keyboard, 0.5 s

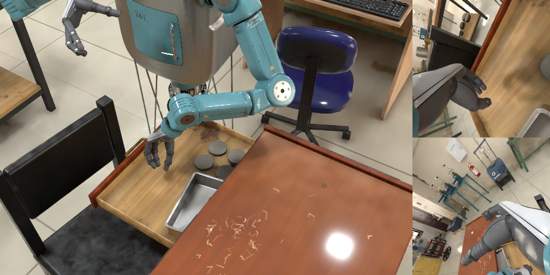R -266 571 887, 75 14 -64, -65 33 -68, 96, tips 15 -12 123, 21 106 124, 4 106 125. L -169 1023 865, -3 90 -42, 80 -23 -55, 21, tips 15 -28 124, 21 -65 126, 4 -65 125. Camera 1110, -2 72 69, 100 3 0

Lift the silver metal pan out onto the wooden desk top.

L> d51 f2 s79 i1 q10 j2
